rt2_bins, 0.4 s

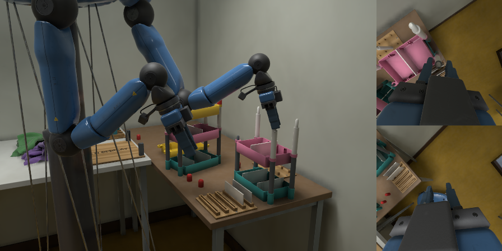R 420 -124 324, 42 12 -90, 26 -97 0, 34. L 599 256 317, 31 2 -95, 7 -100 0, 34. Base. Camera 746 -944 636, -36 89 -27, 93 37 -1

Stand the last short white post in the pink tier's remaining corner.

0 128 128 128 128 128 128 162 128 158 154 129 126 118 162 128 128 128
